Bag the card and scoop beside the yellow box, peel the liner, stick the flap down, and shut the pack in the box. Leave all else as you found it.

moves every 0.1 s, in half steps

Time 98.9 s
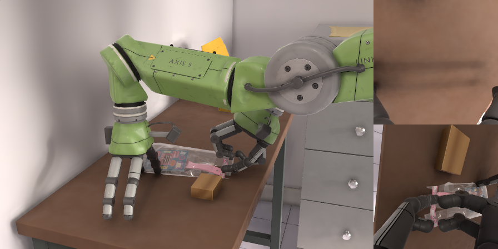C521 R518593435446584499416446507000t500500646i518511608m482511609r482489608e628551426 L474596413500600491484491402126t518601627i518399630m482398629r482600630e542531382

R490500505 Lm500498499
R487498506 Li500499499
R490498505
R495498502 Li500498499m500501501
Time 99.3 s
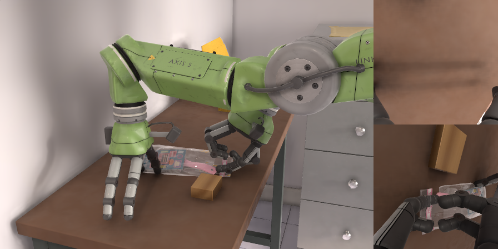C521 R515593436446584499416446506000t500500646i518511608m482511609r482489608e626550427 L474596413500600491484491402126t518601627i518399629m482396628r482600630e542531382

Li500498499
R502498501 Li500499499m500502501
hold
Lm500503502
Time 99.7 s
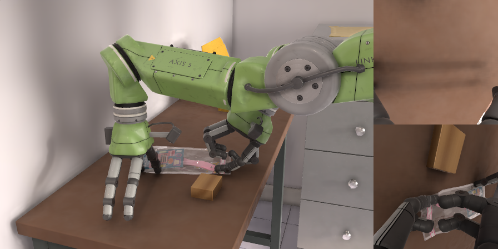C521 R515593436446584499416446506000t500500646i518511608m482511609r482489608e625550427 L474596413500600490484490402126t518601627i518397628m482396627r482600630e542531382

hold
Lm500502501
R504498499
R512494496
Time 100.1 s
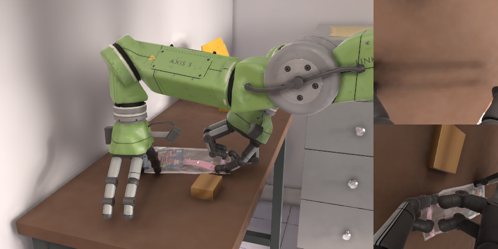C521 R515593436446584499416446506000t500500646i518511608m482511609r482489608e625550427 L474596413500600491484491402126t518601627i518398629m482399630r482600630e542531382

R522490493 L504500499497502501500
R528484493 L510500508497516501500m500499499
R529480495 L514500515498528499500i500498499
R530476498 L516500521498532499500
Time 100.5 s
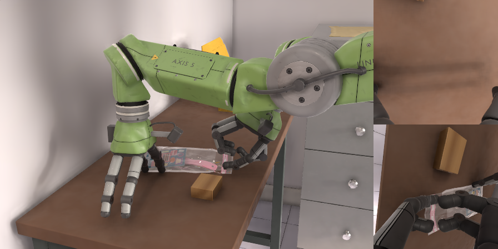C521 R520590434446584499416446506000t500500646i518511608m482511609r482489608e630551426 L475596415499600491475491404126t518601627i518397628m482400630r482600630e543532382

R532476499505498498500 L514500522498532499500i500500499m500498498
R534482499515498493500 L510498519497526501500i500501501
R535492502527496490500 L508496513497520501500m500497498
R537498504532496488500 L506494508m500497497
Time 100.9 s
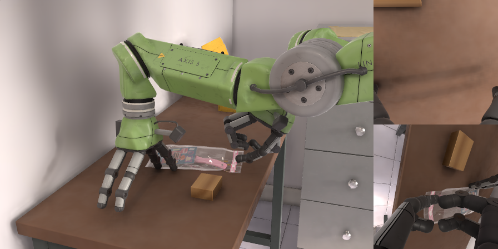C521 R527587435449586507414449500000t500500646i518511608m482511609r482489608e634551424 L476596418497599490457490410126t518601627i518397628m482399629r482600630e544533384

R535498504532496488500 L503490503500504500500m500497497
R523498502 L502488501i500501500
R510498501507500498500 L503484497m500498499
L505472493
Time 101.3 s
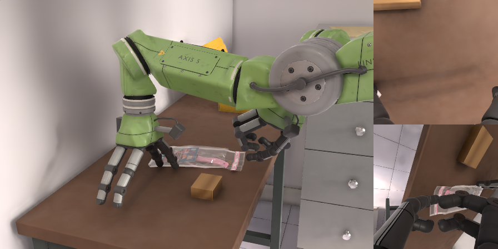C521 R531587436453586518412454491000t500500646i518511608m482511609r482489608e636552422 L476594419497600491456490411126t518601627i518398629m482398629r482600630e544533384

L504460489
L505456485
L503458484
R503498499 L504474489
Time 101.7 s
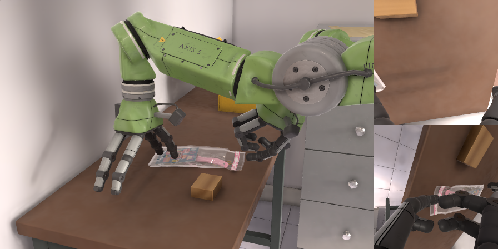C521 R531587436453586518412454491000t500500646i518511608m482511609r482489608e636552422 L476586416496600491456490411126t518601627i518399630m482397628r482600630e545532383

hold
hold
hold
R485504499
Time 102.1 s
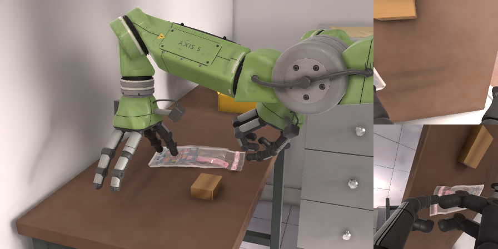C521 R531587435453586518412454491000t500500646i518511608m482511609r482489608e636552422 L476585416497599491456490411126t518601627i518399630m482397628r482600630e545532383

R470508496
R462510495
R463512496
R475514500
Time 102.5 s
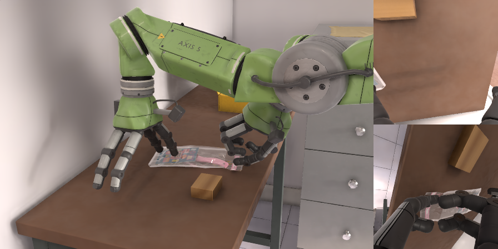C521 R525589435453587518412454491000t500500646i518511608m482511609r482489608e629550422 L476585415497599490456490411126t518601627i518399630m482397628r482600630e545532383

R486514504
R495512507
R499508510
R502504513
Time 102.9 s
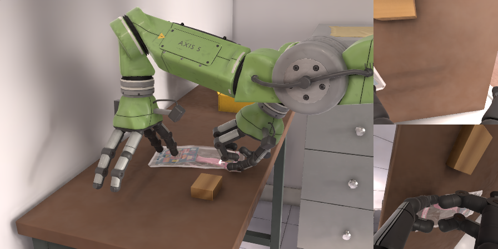C521 R521593436453586518412454491000t500500646i518511608m482511609r482489608e627550422 L477585416497599490456490411126t518601627i518399630m482397628r482600630e545532383

R504500514
R505500515
R505500515
R505500515
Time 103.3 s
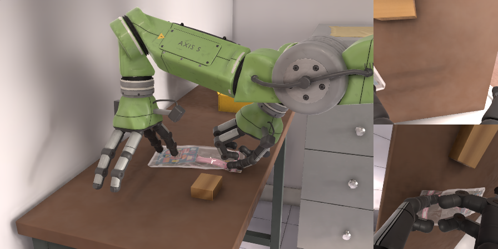C521 R522593439453586518412454491000t500500646i518511608m482511609r482489608e628550423 L476585416497599490456490411126t518601627i518399630m482397628r482600630e545532383

R506500513
R507498511
R507498511
hold
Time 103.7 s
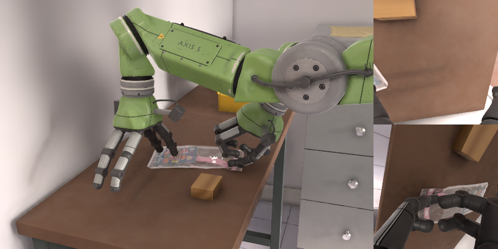C521 R522593441453586518412454491000t500500646i518511608m482511609r482489608e628550424 L476585416497599490456490411126t518601627i518399630m482397628r482600630e545532383

R505500504
hold
hold
R503498503
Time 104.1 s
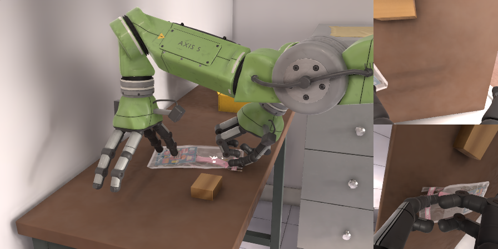C521 R523593442453586518412454491000t500500646i518511608m482511609r482489608e628551425 L476585416497599490456490411126t518601627i518399630m482397628r482600630e545532383

R504500506
R505502504
R506504502
R504502501
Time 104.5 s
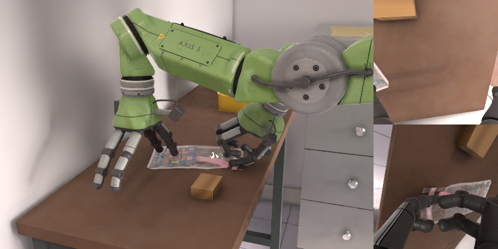C521 R523594443453586518412454491000t500500646i518511608m482511609r482489608e629551425 L476585416497599490456490411126t518601627i518399630m482397628r482600630e545532383

hold
Rt501500501
hold
Rt501499501
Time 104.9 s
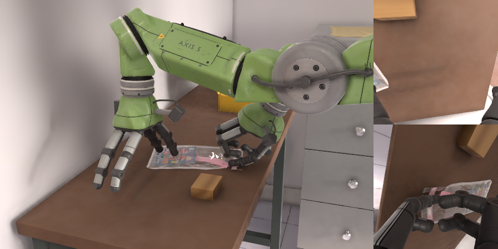C521 R523594443453586518412454491000t500501646i518511608m482511609r482489608e629551425 L477585415497599490456490411126t518601627i518399630m482397628r482600630e545532383

hold
Rt500498501
R498500499
R496500501t500497501
R493500502
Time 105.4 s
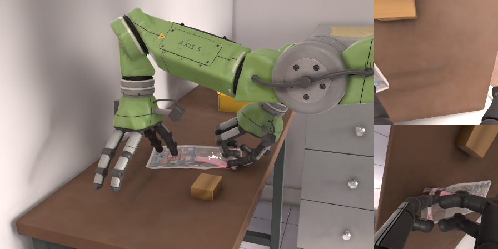C521 R522594443453586518412454491000t500501646i518511608m482511609r482489608e628551425 L477585415497599491456490411126t518601627i518399630m482397628r482600630e545532383

R494500504
R494500504t500497502
R495500502
hold
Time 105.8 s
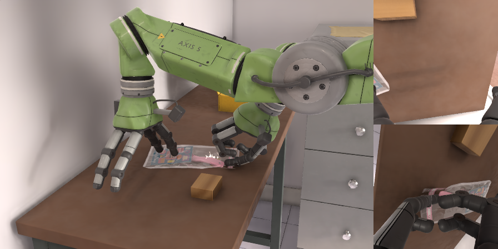C521 R521594443453586518412454491000t500500647i518511608m482511609r482489608e627550425 L477585415497599490456490411126t518601627i518399630m482397628r482600630e545532383

hold
R504496499
R509492499
R518486498
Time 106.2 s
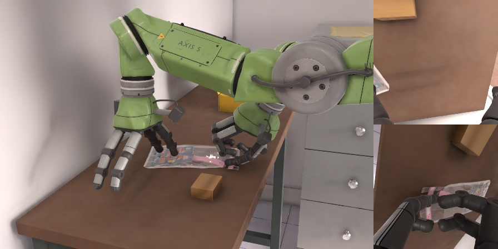C521 R521593443453586518412454491000t500499648i518511608m482511609r482489608e627550425 L476585416497599490456490411126t518601627i518399630m482397628r482600630e545532383

R527482495t500500499 L504496501499502502500
R534476493t500502499 L513492507506514508500
R541478493 L519488511512524515500
R547482493494506504500 L523486514515530518500
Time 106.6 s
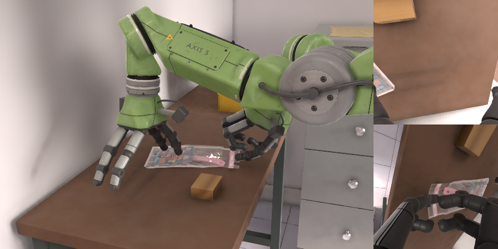C521 R526590442453586518412454491000t500499647i518511608m482511609r482489608e633551424 L477584416493600493450491414126t518601627i518399630m482397628r482600630e549537381

R551486493490510509500 L522486516514530520500
R553490493487512512500 L521490518515532518500
R554492491486512514500 L521494520514532515500
R554492491486512514500 L519496524512534513500
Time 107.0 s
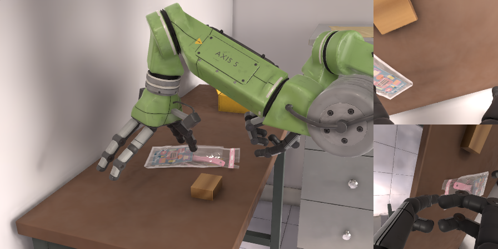C521 R538587440447583515416446502000t500500647i518511608m482511609r482489608e645555424 L481582421479597509431492428126t518601627i518399630m482397628r482600630e557546377

R556492492487512512500 L520500528511536510500
R556492492487512512500 L519502530512536508500
R551492493489512513500 L518502528510534508500
R534494495493508508500 L513500517507522505500
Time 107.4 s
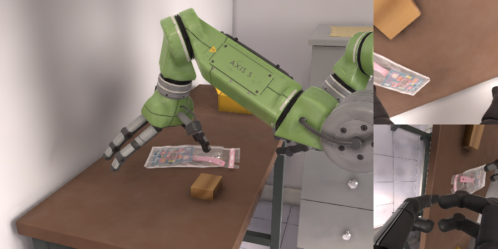C521 R549585438440579513422439514000t500500647i518511608m482511609r482489608e660558423 L485582427476595522416491447126t518601627i518399630m482397628r482600630e561551375

hold
hold
hold
hold
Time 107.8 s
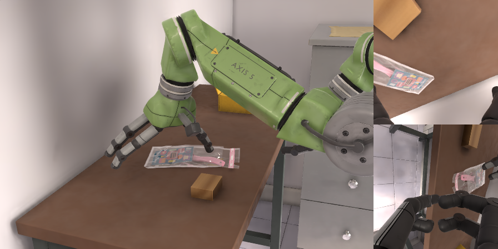C521 R550585438440579513423438516000t500500647i518511608m482511609r482489608e662558422 L485582428477594524414492450126t518601627i518399630m482397628r482600630e561551375

hold
hold
hold
L501498498
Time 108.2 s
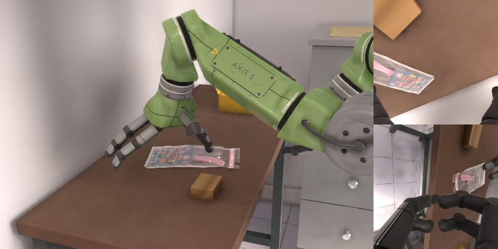C521 R550585438440579513423438516000t500500647i518511608m482511609r482489608e662558422 L486582428477594524414492450126t518601627i518399630m482397628r482600630e561551375

hold
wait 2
Rt501496502i500501504m500501504r500499505
Rt505478506i500509521m500509521r500491521
Rt510454507i500533537m500533537r500467537
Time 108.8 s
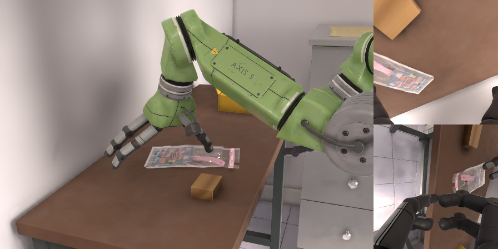C521 R550585438440579513423438516004t502494650i518513616m482513616r482487616e661558422 L485582428477594524414492450126t518601627i518399630m482397628r482600630e561551375

Rt515439500i500550533m500550533r500451533
Rt512450494i500552516m500552516r500448516
Rt507470492r500467502
Rt504487495i500515498m500515498
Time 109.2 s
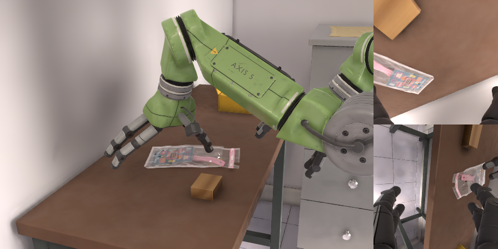C521 R550585438440579513423438516123t516431649i518569648m482569648r482431648e661558422 L485582428477594524414492450126t518601627i518399630m482397628r482600630e561551375

Rr500495499
hold
R494510506500498500500
R481530519500496500500
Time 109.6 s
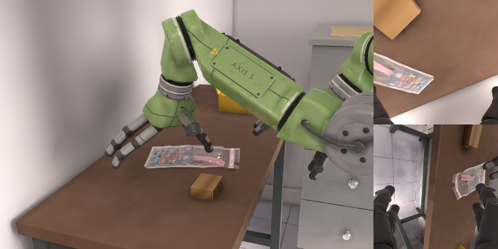C521 R550586439440579512423439516126t519425646i518573647m482573647r482426647e661558422 L485582428477594524414492450126t518601627i518399630m482397628r482600630e561551375

R469546527500494500500
R467552528500492500500
R472548524499494502500
R484542516
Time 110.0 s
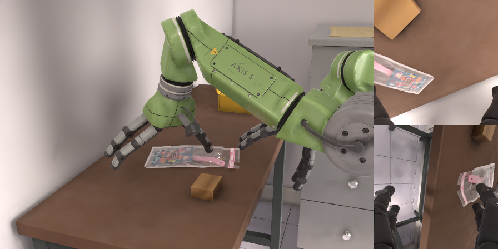C521 R543596444439579509422439512126t519425646i518573647m482574647r482426647e656560424 L485582428477594524414492450126t518601627i518399630m482397628r482600630e561551375

R493536508
R497534503
R497528501
R500520500
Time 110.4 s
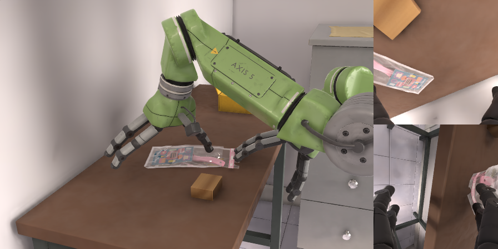C521 R541603445439579509422438512126t519425646i518573647m482574647r482426647e655561425 L485582428477594524414492450126t518601627i518399630m482397628r482600630e561551375

R502514501
R503512499
R503510499
hold
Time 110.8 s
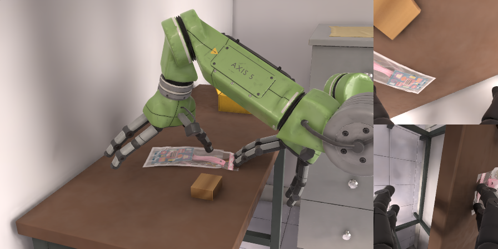C521 R541606445439578509423438512126t519425646i518575646m482575646r482426647e655562424 L485582428477594524414492450126t518601627i518399630m482397628r482600630e561551375

hold
hold
R501502496501502498500i500498501m500497501
R501502490501504498500
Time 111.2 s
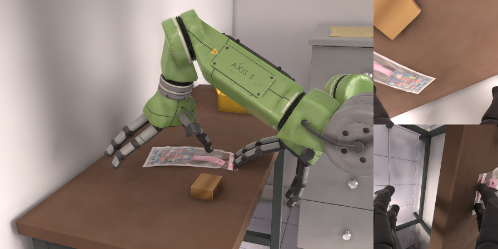C521 R541606445439578510423438513126t519425646i518576646m482576646r482426647e655562424 L485582428477594524414492450126t518601627i518399630m482397628r482600630e561551375

R502502482501508498500i500497501
R502502477500510500500
R502502475500512500500i500496502m500496502
R503502473499512497500i500496502m500496502
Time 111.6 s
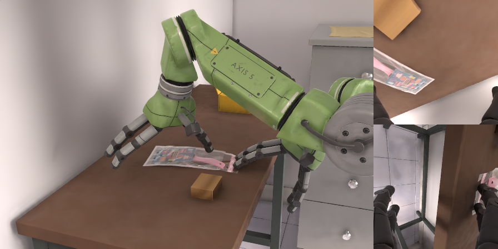C521 R541606441439578515424437518126t519425646i518576646m482576646r482426647e656562423 L485582428477594524414492450126t518601627i518399630m482397628r482600630e561551375

R503502473499514497500i500495502m500495502
R502502475499514497500
R500502475501514498500
R500504475501512498500i500495502m500495502
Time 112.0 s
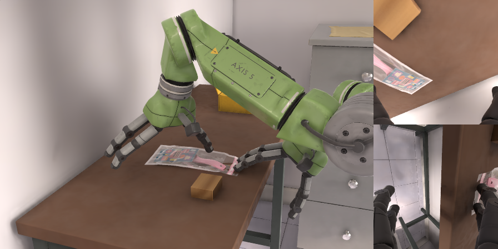C521 R541606436441578521426438526126t519425646i518575646m482575646r482426647e655562422 L485582428477594524414492450126t518601627i518399630m482397628r482600630e561551375

R500504475499512497500m500495502
R500504475499514497500i500495502
hold
R503504492m500494502
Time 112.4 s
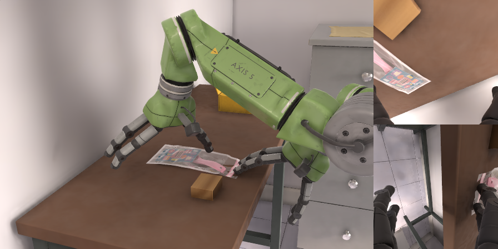C521 R540606432443578525428438531126t519425646i518575646m482575646r482426647e653561420 L485582428477594524414492450126t518601627i518399630m482397628r482600630e561551375

Ri500494502
hold
L505498498500498500500
L518502485501486503500
L534508470501472503500
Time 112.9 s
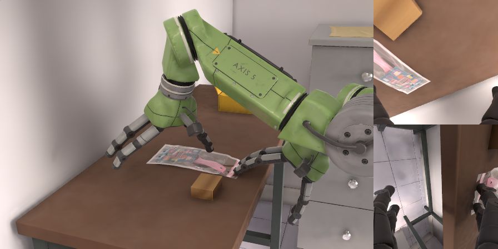C521 R540606432443578525428437531126t519425646i518574646m482574646r482426647e653561420 L486582427475594524416491447126t518601627i518399630m482397628r482600630e563552374

L541512462501466503500e547538476
L539512461503466503500e545536476
L539512463503466503500e545530476
L538512465502466501500e545524476
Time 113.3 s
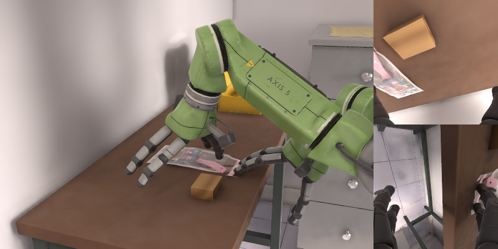C521 R540606432443578525428437531126t519425646i518574646m482574646r482426647e653562420 L493585420469593519430491430126t518601627i518399630m482397628r482600630e573560369

L535514472502472501500e537520479
L528518480502478501500e531518483
L520522492e520512490
L512522502500496500500e511510498
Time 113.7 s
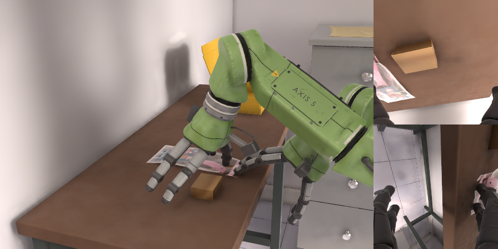C521 R540606432443578525428437531126t519425646i518574646m482574646r482426647e653562420 L500589414464592515445492417126t518601627i518399630m482397628r482600630e580563365

L507520505
L503516503
L501512503
L501508504
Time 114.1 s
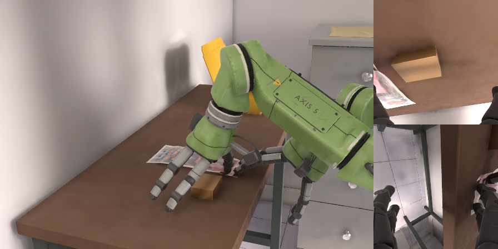C521 R540606432443578525428437531126t519425646i518574646m482574646r482426647e653562420 L501593415464592514445492417126t518601627i518399630m482397628r482600630e581565365

L498502506
L497500508
L497498508
L497498508
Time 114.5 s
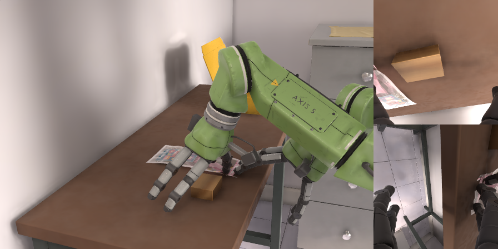C521 R540606432443578525428437531126t519425646i518574646m482574646r482426647e653562420 L500593416465592514445492417126t518601627i518399630m482397628r482600630e580564366

hold
hold
L502500501
hold
Rm500494502
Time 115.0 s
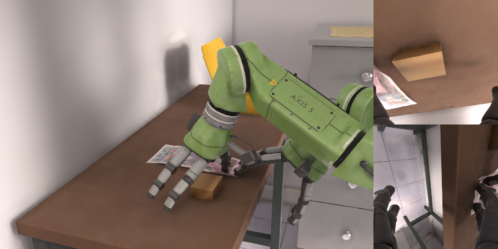C521 R540606432443578525428437531126t519425646i518574646m482574646r482426647e653562420 L500593417465592514445492417126t518601627i518399630m482397628r482600630e580564366

L505496498
L508494496
L510498497
L506502500
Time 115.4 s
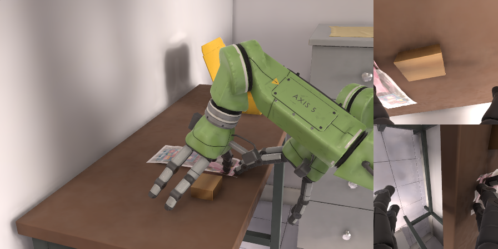C521 R540606432443578525428437531126t519426646i518574646m482574646r482426647e653562420 L501593417464592514445492417126t518601627i518399630m482397628r482600630e580564366

Ri500494502 L502504501
L499504502
L499502504
Ri500494503 L498500506
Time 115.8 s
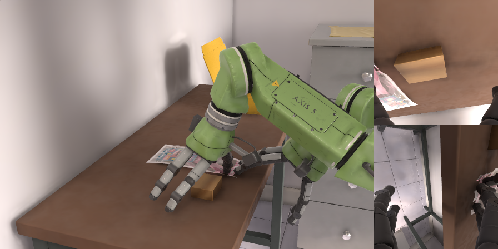C521 R540606432443578525428437531126t519426646i518574647m482574646r482426647e653562420 L500594417464592514445492417126t518601627i518399630m482397628r482600630e580565366

L498498506
L498498506
Ri500494502 L496498505
Rm500495502 L496500505
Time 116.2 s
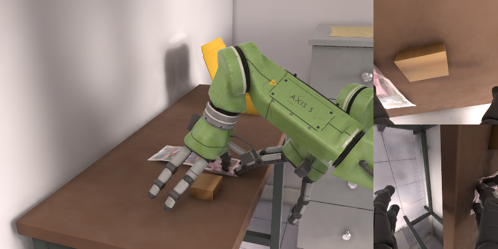C521 R540606432443578525429437531126t519426646i518574647m482573647r482426647e653562420 L500594418465592514445492417126t518601627i518399630m482397628r482600630e579564367

hold
Li500498499
hold
Li500499499
